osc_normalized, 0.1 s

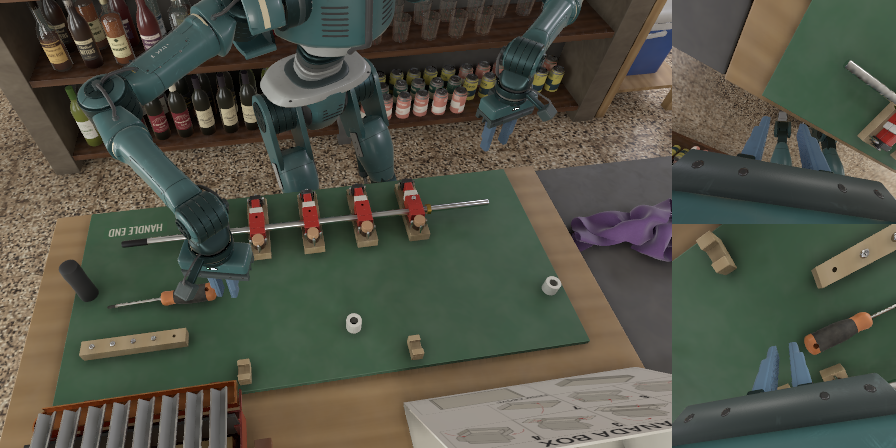R 435 -479 890, 0 0 -100, -60 -80 0, 16. L 420 168 928, -1 0 -100, -9 -100 0, 38. Base. Camera 920 -547 1655, -53 32 -79, 52 85 0

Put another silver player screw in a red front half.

[0.003, -0.171, -0.008, -0.003, 0.000, 0.096, 0.71, 0.000, 0.000, 0.000, 0.000, 0.000, 0.000, 0.31, 0.000, 0.000, 0.000]
